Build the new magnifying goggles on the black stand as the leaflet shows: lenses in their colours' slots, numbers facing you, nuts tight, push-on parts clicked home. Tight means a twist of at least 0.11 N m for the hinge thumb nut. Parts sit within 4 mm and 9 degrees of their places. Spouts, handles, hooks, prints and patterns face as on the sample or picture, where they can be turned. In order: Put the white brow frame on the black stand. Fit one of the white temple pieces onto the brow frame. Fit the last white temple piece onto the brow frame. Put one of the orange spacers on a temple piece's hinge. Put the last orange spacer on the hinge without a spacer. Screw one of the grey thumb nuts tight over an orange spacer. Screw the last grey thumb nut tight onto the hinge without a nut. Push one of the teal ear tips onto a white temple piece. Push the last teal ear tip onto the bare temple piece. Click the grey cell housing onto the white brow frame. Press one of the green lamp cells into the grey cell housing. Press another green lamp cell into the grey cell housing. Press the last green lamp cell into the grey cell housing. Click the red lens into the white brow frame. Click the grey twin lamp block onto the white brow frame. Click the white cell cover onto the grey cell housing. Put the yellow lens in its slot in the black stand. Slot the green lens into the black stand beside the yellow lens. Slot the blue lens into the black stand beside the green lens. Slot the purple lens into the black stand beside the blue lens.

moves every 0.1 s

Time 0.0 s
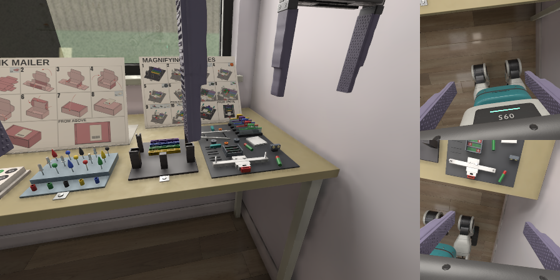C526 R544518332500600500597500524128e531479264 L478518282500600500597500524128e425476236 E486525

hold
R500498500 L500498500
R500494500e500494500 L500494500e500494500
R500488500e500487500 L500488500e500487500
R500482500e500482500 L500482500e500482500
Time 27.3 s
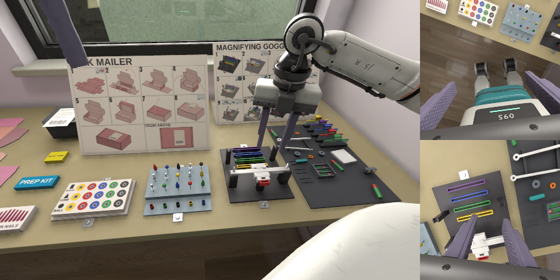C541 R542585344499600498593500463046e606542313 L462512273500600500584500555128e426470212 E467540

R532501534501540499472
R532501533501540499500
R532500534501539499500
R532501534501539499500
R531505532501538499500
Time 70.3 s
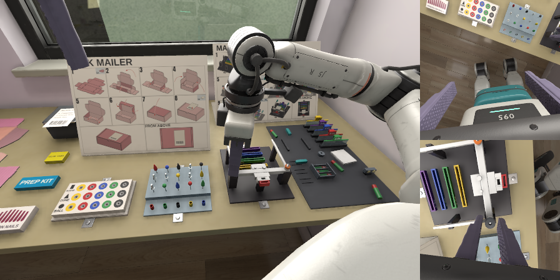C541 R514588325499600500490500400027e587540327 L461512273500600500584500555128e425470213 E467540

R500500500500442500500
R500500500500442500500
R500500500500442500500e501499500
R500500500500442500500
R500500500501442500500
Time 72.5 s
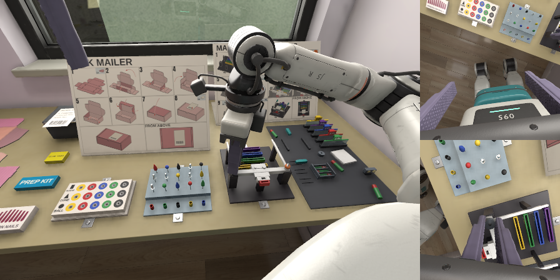C541 R514588325499600500544500590018e586543327 L462512273500600500584500555128e425470213 E467540

R500500500500557500500
R500500500499558500500e500497500
R500500500499558500500
R500500500499558500500
R500501500500558500500
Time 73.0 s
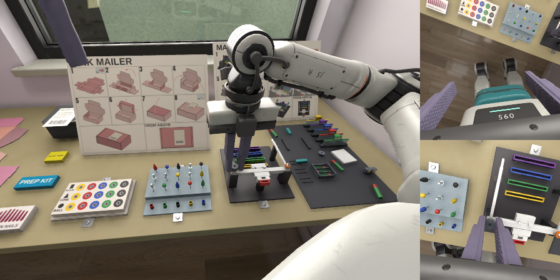C541 R514588325500600500600500503018e586542327 L461511273500600500584500555128e425470213 E467540

R500501500500558500500e503495499
R500500500500558501500
R499500500500558501500
R499501500500558501500
R499501500500558501500
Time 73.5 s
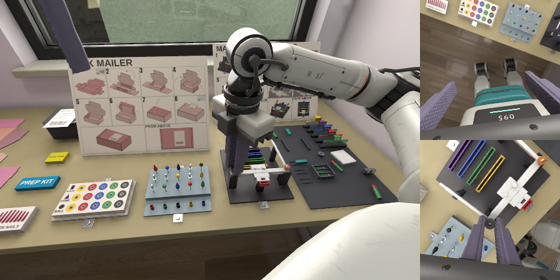C541 R514589325501600500548500412018e586541327 L462512273500600500584500555128e425470213 E467540

R499500500500558501500
R499500500500558501500
R499500500500558501500e504497499
R499500500500558501500
R499500501500558501500
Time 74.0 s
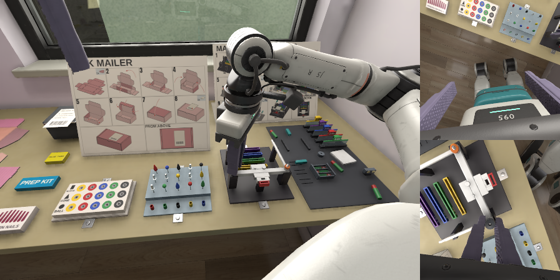C541 R514589325501600499453500412018e587540327 L461512273500600500584500555128e425470213 E467540

R499500501501558501500
R499500501501558501500
R499500501501558501500e503496499 Le500501500
R499500501500558500500
R500500501500558500500
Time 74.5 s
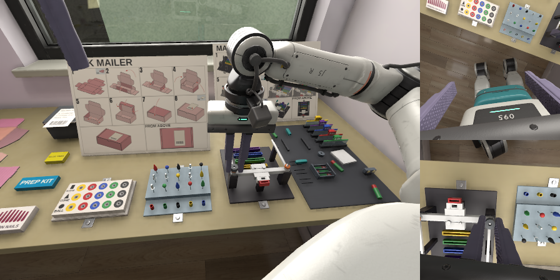C541 R514588325500600499401500512018e587539327 L461512273500600500584500555128e425470213 E467540

R500500501501558500500
R500500501501558500500
R500500501500558500500e501496499
R500500501500554500510
R500500501500534500500
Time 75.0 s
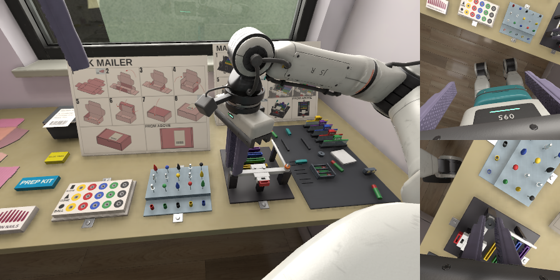C541 R514589325499600500453500588018e588538326 L462512273500600500584500555128e425470213 E467540

R500500501500512500500
hold
hold
hold
R501500499500496500500
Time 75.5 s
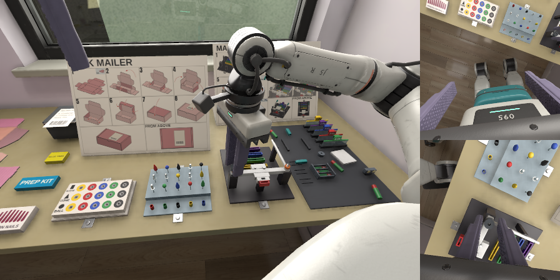C541 R514589325499600500462500593028e588538326 L462512273500600500584500555128e425470213 E467540

R501500499500476500500
R500500500501454500500
R500501500501444500500
R500501500500442500500
R500500500500442500500e498500500
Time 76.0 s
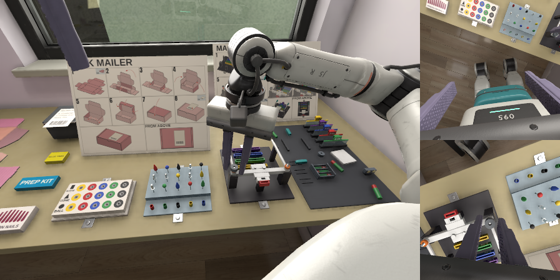C541 R514589325499600500408500539028e588539326 L462512273500600500584500555128e425470213 E467540

R500500500501442500500
R500500500501442500500
R500500500500442500500
R500500500500442500500e500501501
R500500500500442500500
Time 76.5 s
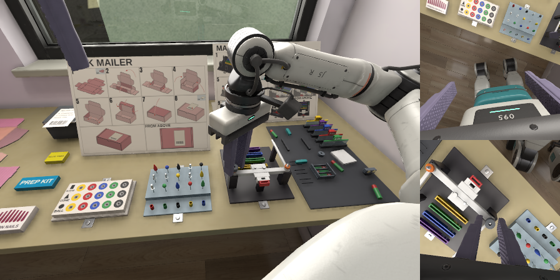C541 R514589325500600500431500428028e587540326 L461512273500600500584500555128e425470213 E467540

R500500500500442500500
R500500500500442500500
R500500500500442500500e501498501
R499500500500442501500
R500500500500442501500
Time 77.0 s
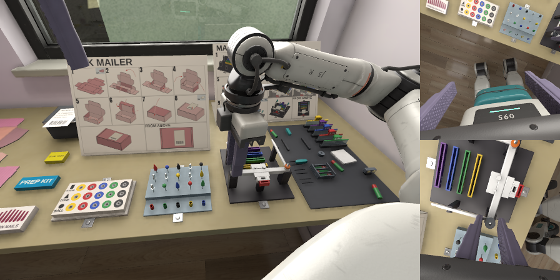C541 R514588325499600500533500406028e587540327 L461512273500600500584500555128e425470213 E467540

R500500500501442500500
R500500500501442500500
R500500500500442500500
R500500500500442500500
R500500500500442500500e500499500
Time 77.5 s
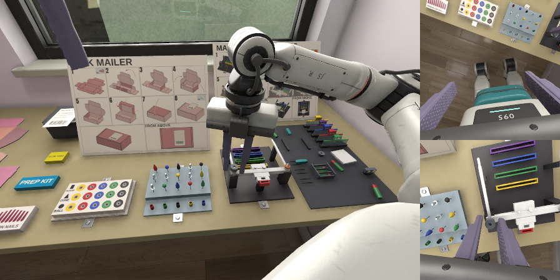C541 R514588325499600500597501476028e587542327 L462512273500600500584500555128e425470213 E467540

R500500500501442500500
R500500500501443500500
R500500500500443500500
R500500500500442500500
R500500500501442500500
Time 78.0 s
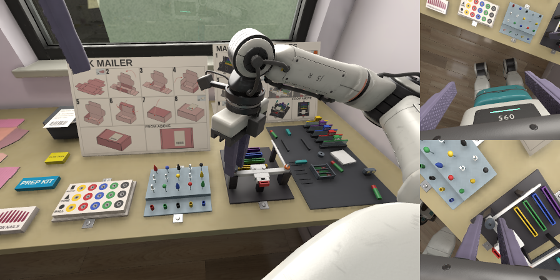C541 R514589325499600500558501582028e587543327 L462512273500600500584500555128e425470213 E467540

R500500500501446500472
R500500500500466499500
R500500500500488499500
hold
hold
hold
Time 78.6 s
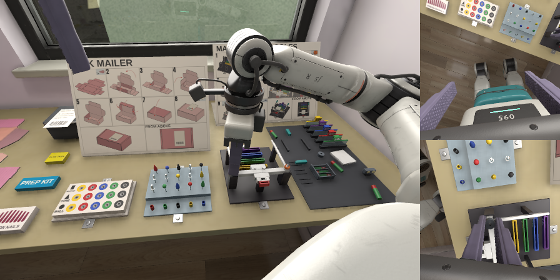C541 R514589325500600500520500598017e586544327 L461512273500600500584500555128e425470213 E467540

R500500500500522500500e502496500
R500500500500543500500
R500500500500550500500
R500500500500551500500
R500500500500551500500
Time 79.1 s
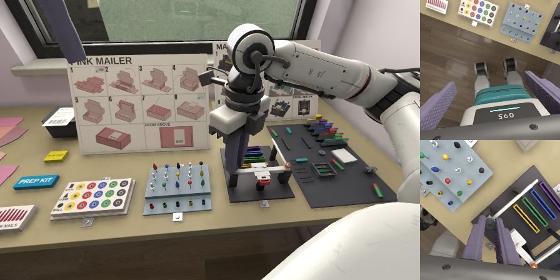C541 R514587325500600500579500562017e586542327 L461511273500600500584500555128e426470213 E467540

R500500500500551500500
R500500500500551501500
R500500500500551501500e502495499
R500500500499551500500
R500500500499551501500
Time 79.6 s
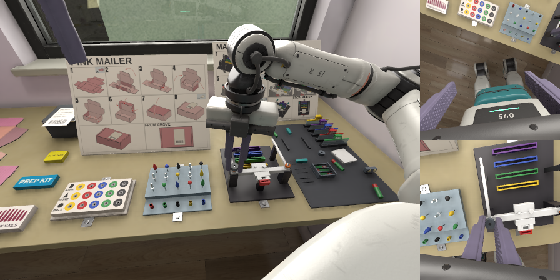C541 R514588325500600500596500470017e587540327 L462511273500600500584500555128e425470213 E467540

R500500500500551501500
R499500500500551500500
R499501500500551500500
R499501500500551501500
R499500500500551501500e503496499
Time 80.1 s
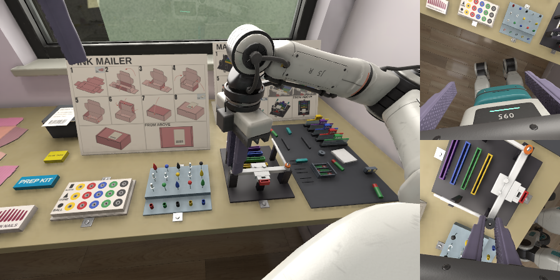C541 R514588325500600500539500408017e586540327 L461511273500600500584500555128e425470213 E467540

R499500500500551501500
R499500500500551501500
R499500500500551501500
R499500500500551501500
R499500501500551501500
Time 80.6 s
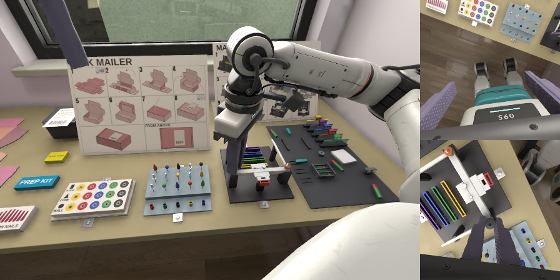C541 R514588325500600500439500421017e587540327 L461512273500600500584500555128e425470213 E467540

R499500501500551501500e502497500
R500500501500551501500
R500500501500551501500
R500500501500550500500
R500500501500544500500
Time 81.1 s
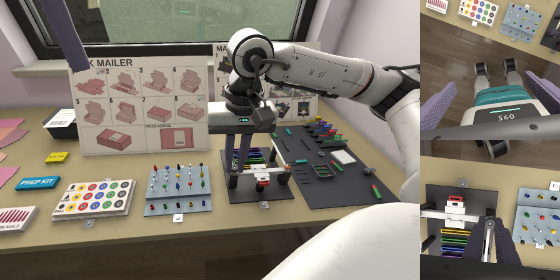C541 R514589325500600499400500496017e587540326 L462512273500600500584500555128e425470213 E467540

R500500501501538500500e501497499
R500500501501536500500
R500500501500535500500
R500500501500535500500
R500500501500535500500
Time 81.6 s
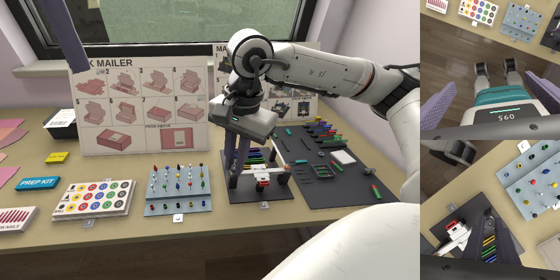C541 R514589325500600499426500568017e587539326 L462512273500600500584500555128e425470213 E467540

R500500501500535500500
R500500501500533500500
R500500500501520500500e501497499
R500500500501507500500
hold
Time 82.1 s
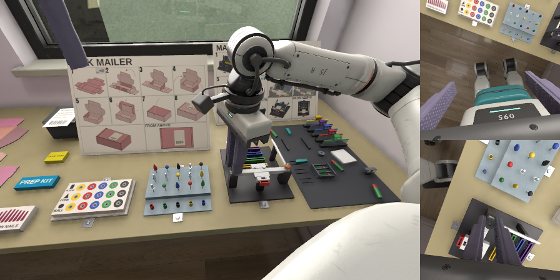C541 R514588325500600500463500593017e588538326 L461512273500600500584500555128e425470213 E467540

hold
R500500501500500500510
hold
hold
hold
R500501499500495500500
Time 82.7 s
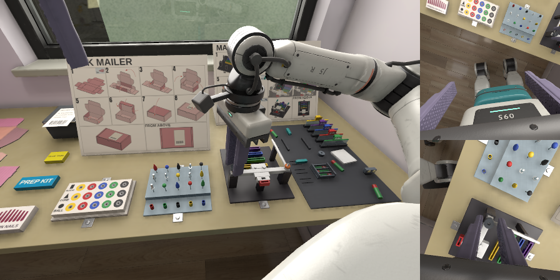C541 R514588326500600500463500593027e588538326 L462512273500600500584500555128e425470213 E467540

R500500499500475500500
R500500500500454500500
R500500500501445500500
R500500500501443500500e501501500
R500500500500442500500
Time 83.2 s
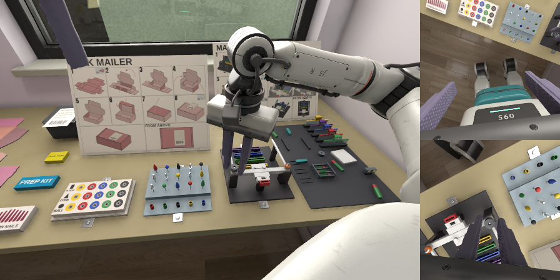C541 R514589325500600500408500539027e587539326 L462512273500600500584500555128e425470213 E467540

R500500500500442500500
R500500500500442500500
R500500500500442500500e501501501
R500500500500442500500
R500500500500442500500
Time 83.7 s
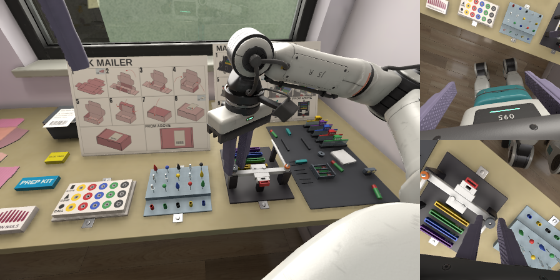C541 R514589325500600500423500436027e587540327 L462512273500600500584500555128e425470213 E467540

R500500500500442501500
R500500500500442501500e501499500
R500500500501442500500
R500500500501442500500
R500500500500442500500
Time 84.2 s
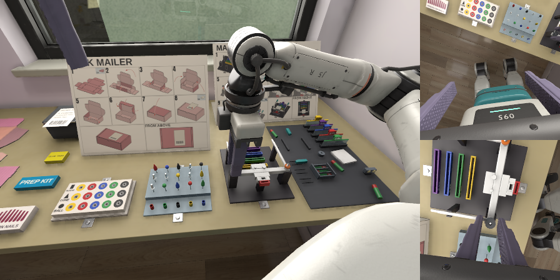C541 R514588325499600500512500401027e587540327 L461512273500600500584500555128e425470213 E467540

R500501500500442500500
R500500500500442500500
R500500500500442500500e501499500
R500500500500443500500
R500500500501443500500
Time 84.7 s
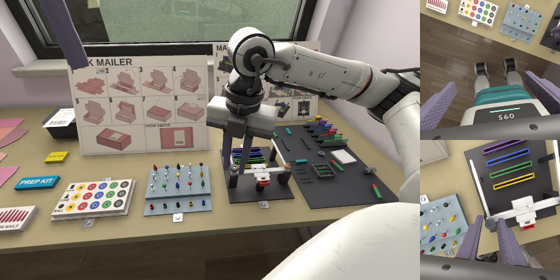C541 R514589325499600500597501475027e587541327 L462512273500600500584500555128e425470213 E467540

R500500500501442500500
R500500500500442500500
R500500500500442500500
R500500500500442500500e500498500
R500500500501442500500
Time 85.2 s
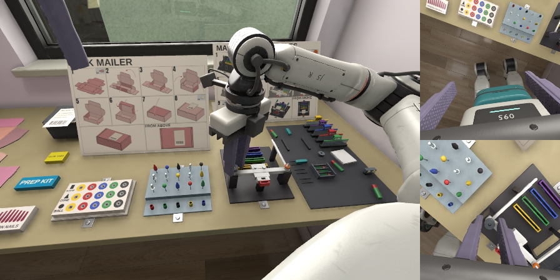C541 R514589325499600499566501575027e587543327 L462512273500600500584500555128e425470213 E467540

R500500500501446500473
R500500500500466500500
R500500500
hold
hold
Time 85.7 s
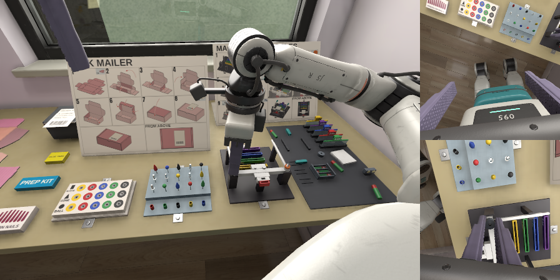C541 R514589325499600500521500598017e587543327 L461512273500600500584500555128e425470213 E467540

hold
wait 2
R500500500500517499500
R500500500500535499500
R500500500500541500500
R500500500500542500500
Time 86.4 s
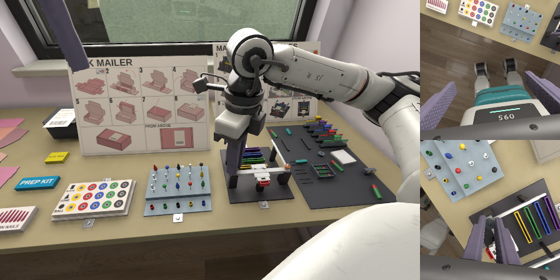C541 R514589325500600500552500585017e586543327 L461512273500600500584500555128e425470213 E467540

R500500500500542500500
R500500500500541500500
R500500500500541500500
R500500500499542500500e501496500
R500500500499542500500
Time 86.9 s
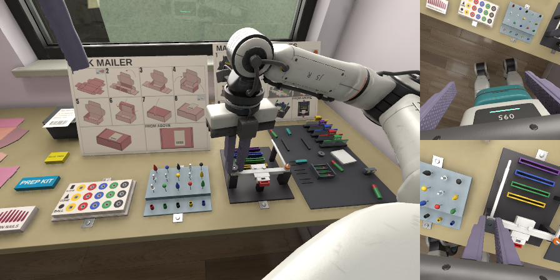C541 R514588325500600500599500516017e586542327 L461512273500600500584500555128e425470213 E467540

R500500500500542500500
R500501500500542500500
R500501500500542501500
R499501500500542501500
R499501500499541501500
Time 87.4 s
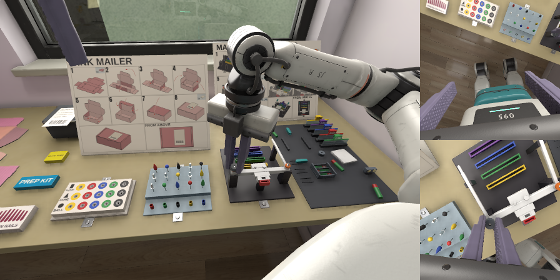C541 R514588325500600500585500447017e586541327 L462511273500600500584500555128e425470213 E467540

R499500500499541501500e503496499
R499500500500542501500
R499500500500542501500
R499501500500540501500
R499500500500531501500
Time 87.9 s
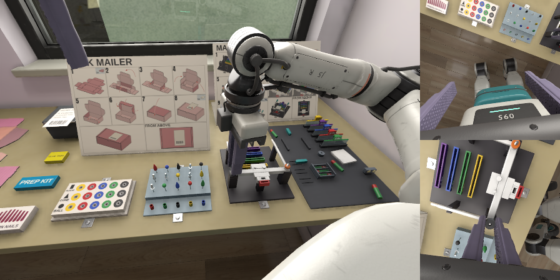C541 R514588325500600500517500401017e587540327 L462512273500600500584500555128e425470213 E467540

R499500500500521500500
R499500500500516500500
R499500500500515500500
R499500500500515501500
R500500500500497500500
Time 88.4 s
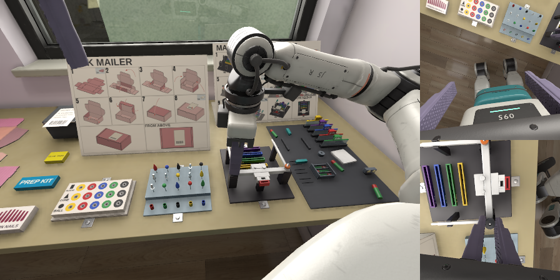C541 R514588325500600500485500401017e587540327 L461512273500600500584500555128e425470213 E467540

hold
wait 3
R500500500500499500510
hold
hold
hold
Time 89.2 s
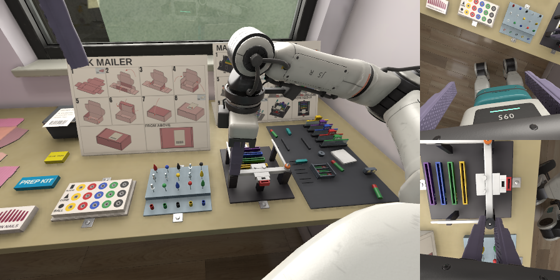C541 R514588325500600500492500400016e587541327 L462512273500600500584500555128e425470213 E467540

hold
hold
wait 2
R501492501500499500500
R504485502500497500504
R516485507500490500500
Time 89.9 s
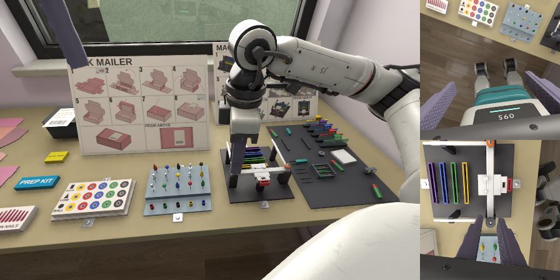C541 R515586325500600500494500400026e587540326 L462512273500600500584500555128e425470213 E467540

R531490513500483500500
R541495517500477500500
R546498518500473500500
R548500519500472499500
R548500520500472499500
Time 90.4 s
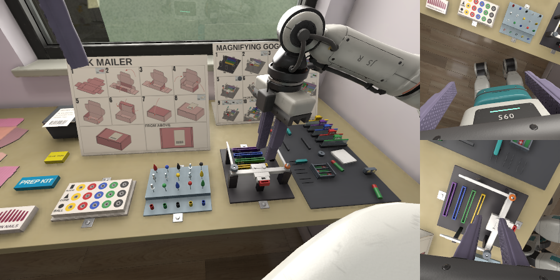C541 R537582334500600500537500407030e605539314 L461512273500600500584500555128e425470213 E467540

R548500520500472499500
R548500519501472500500
R548500520501471500500
R548500520500471499500
R547500520500472499500
